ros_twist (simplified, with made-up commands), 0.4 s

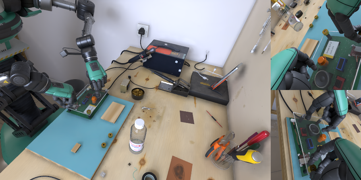R 502 -69 62, 0 0 -100, 59 81 0, 0, tips 12 37 123, 27 57 125, 4 45 120, -10 43 56, -22 42 51. L 547 65 62, -3 1 -100, -84 54 3, 32, tips 15 -14 125, 15 -79 126, 6 -43 74, -10 -40 66, -22 -39 60. Base. Camera 926 -399 558, -27 72 -64, 91 41 7

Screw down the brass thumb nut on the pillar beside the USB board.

right_twist: {linear: {x: 0.000, y: 0.000, z: -0.001}, angular: {x: 0.00, y: -0.01, z: -0.35}}
right_gripper: {position: 0.000}
right_thumb: {thumb_x: 0.003, thumb_y: 0.005, thumb_z: -0.001}
right_index: {index_x: -0.003, index_y: -0.010, index_z: -0.003}
right_middle: {middle_x: 0.001, middle_y: 0.005, middle_z: 0.007}
right_ring: {ring_x: 0.000, ring_y: 0.000, ring_z: 0.000}
right_little: {little_x: 0.000, little_y: 0.000, little_z: 0.000}
left_twist: {linear: {x: 0.000, y: 0.000, z: 0.000}, angular: {x: 0.00, y: 0.00, z: 0.00}}
left_gripper: {position: 0.033}
left_thumb: {thumb_x: 0.000, thumb_y: 0.000, thumb_z: 0.000}
left_index: {index_x: 0.000, index_y: 0.000, index_z: 0.000}
left_middle: {middle_x: 0.000, middle_y: 0.000, middle_z: 0.000}
left_ring: {ring_x: 0.000, ring_y: 0.000, ring_z: 0.000}
left_little: {little_x: 0.000, little_y: 0.000, little_z: 0.000}
cmd_vel: {linear: {x: 0.000, y: 0.000}, angular: {z: 0.000}}
